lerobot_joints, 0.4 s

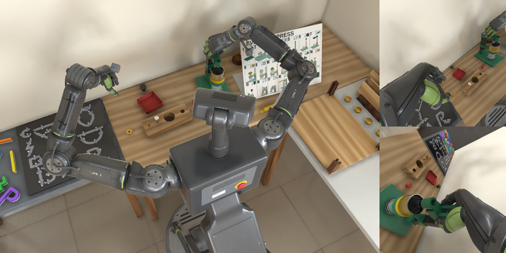R joints 94 59 -75 88 112 -68 -66, 552 -258 243, 44 -1 -90, 6 100 2, 27, tips 16 25 124, 22 66 126, 4 67 125, -12 62 122, -27 62 110. L joints 103 56 -45 105 100 -103 44, 399 225 411, -6 -25 -97, -96 26 -1, 35, tips 16 -21 125, 21 -72 125, 5 -72 125, -13 -72 122, -27 -75 109. Torso joints 334. Base. Camera -429 274 1309, 52 -21 -83, -41 -91 -3
{"right_j1.pos": 94.4, "right_j2.pos": 58.7, "right_j3.pos": -75.5, "right_j4.pos": 87.8, "right_j5.pos": 111.9, "right_j6.pos": -68.0, "right_j7.pos": -66.3, "right_grip.pos": 28, "right_thumb_x.pos": 15.7, "right_thumb_y.pos": 24.5, "right_thumb_z.pos": 124.1, "right_index_x.pos": 21.7, "right_index_y.pos": 66.3, "right_index_z.pos": 125.8, "right_middle_x.pos": 3.7, "right_middle_y.pos": 66.7, "right_middle_z.pos": 125.3, "right_ring_x.pos": -12.0, "right_ring_y.pos": 62.3, "right_ring_z.pos": 121.7, "right_little_x.pos": -27.2, "right_little_y.pos": 62.3, "right_little_z.pos": 109.6, "left_j1.pos": 102.6, "left_j2.pos": 56.2, "left_j3.pos": -45.0, "left_j4.pos": 104.9, "left_j5.pos": 99.8, "left_j6.pos": -103.2, "left_j7.pos": 44.2, "left_grip.pos": 37, "left_thumb_x.pos": 15.6, "left_thumb_y.pos": -21.4, "left_thumb_z.pos": 124.6, "left_index_x.pos": 20.9, "left_index_y.pos": -71.9, "left_index_z.pos": 125.1, "left_middle_x.pos": 4.5, "left_middle_y.pos": -71.6, "left_middle_z.pos": 125.4, "left_ring_x.pos": -12.8, "left_ring_y.pos": -72.0, "left_ring_z.pos": 121.5, "left_little_x.pos": -27.4, "left_little_y.pos": -74.8, "left_little_z.pos": 108.7, "t1.pos": 334.5, "forward.pos": 0.0, "left.pos": 0.0, "turn_left.pos": 0.0}

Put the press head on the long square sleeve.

{"right_j1.pos": 94.6, "right_j2.pos": 58.7, "right_j3.pos": -75.4, "right_j4.pos": 87.7, "right_j5.pos": 112.1, "right_j6.pos": -68.3, "right_j7.pos": -66.2, "right_grip.pos": 50, "right_thumb_x.pos": 15.1, "right_thumb_y.pos": 13.5, "right_thumb_z.pos": 123.9, "right_index_x.pos": 21.8, "right_index_y.pos": 78.6, "right_index_z.pos": 125.5, "right_middle_x.pos": 3.7, "right_middle_y.pos": 78.3, "right_middle_z.pos": 124.9, "right_ring_x.pos": -12.0, "right_ring_y.pos": 77.1, "right_ring_z.pos": 121.7, "right_little_x.pos": -26.7, "right_little_y.pos": 76.4, "right_little_z.pos": 109.6, "left_j1.pos": 102.6, "left_j2.pos": 56.2, "left_j3.pos": -45.0, "left_j4.pos": 104.9, "left_j5.pos": 99.8, "left_j6.pos": -103.2, "left_j7.pos": 44.2, "left_grip.pos": 37, "left_thumb_x.pos": 15.5, "left_thumb_y.pos": -21.5, "left_thumb_z.pos": 124.7, "left_index_x.pos": 21.0, "left_index_y.pos": -72.8, "left_index_z.pos": 125.3, "left_middle_x.pos": 4.5, "left_middle_y.pos": -71.8, "left_middle_z.pos": 125.5, "left_ring_x.pos": -12.7, "left_ring_y.pos": -71.8, "left_ring_z.pos": 121.9, "left_little_x.pos": -27.3, "left_little_y.pos": -74.8, "left_little_z.pos": 108.7, "t1.pos": 334.5, "forward.pos": 0.0, "left.pos": -0.1, "turn_left.pos": 0.0}
